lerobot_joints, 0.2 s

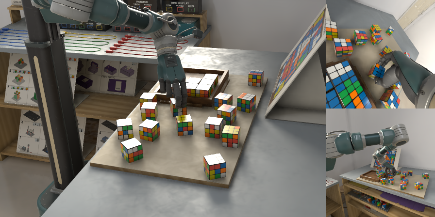R joints 100 45 -123 114 57 -88 133, 508 -222 55, 0 0 -100, 52 -85 0, 38, tips 15 20 124, 24 74 125, 7 74 125, -10 40 64, -21 39 58. Torso joints 640. Base. Camera 942 -1360 657, -35 82 -46, 93 36 -6
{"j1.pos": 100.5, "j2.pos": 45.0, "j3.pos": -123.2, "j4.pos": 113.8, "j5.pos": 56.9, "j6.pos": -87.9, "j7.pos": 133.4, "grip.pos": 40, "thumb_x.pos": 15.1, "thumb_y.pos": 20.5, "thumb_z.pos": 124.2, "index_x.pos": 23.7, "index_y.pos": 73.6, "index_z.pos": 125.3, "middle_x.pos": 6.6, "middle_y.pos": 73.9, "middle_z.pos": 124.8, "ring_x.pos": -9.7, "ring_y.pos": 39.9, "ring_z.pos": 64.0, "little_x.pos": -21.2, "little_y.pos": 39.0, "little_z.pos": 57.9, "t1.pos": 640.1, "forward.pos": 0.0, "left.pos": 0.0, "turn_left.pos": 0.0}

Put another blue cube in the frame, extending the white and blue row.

{"j1.pos": 102.5, "j2.pos": 45.9, "j3.pos": -122.0, "j4.pos": 114.9, "j5.pos": 58.7, "j6.pos": -89.5, "j7.pos": 132.0, "grip.pos": 24, "thumb_x.pos": 16.0, "thumb_y.pos": 30.9, "thumb_z.pos": 122.4, "index_x.pos": 23.2, "index_y.pos": 67.7, "index_z.pos": 124.4, "middle_x.pos": 6.1, "middle_y.pos": 68.4, "middle_z.pos": 123.6, "ring_x.pos": -9.7, "ring_y.pos": 39.9, "ring_z.pos": 61.1, "little_x.pos": -20.3, "little_y.pos": 39.4, "little_z.pos": 55.4, "t1.pos": 640.2, "forward.pos": 0.0, "left.pos": -0.1, "turn_left.pos": 0.0}
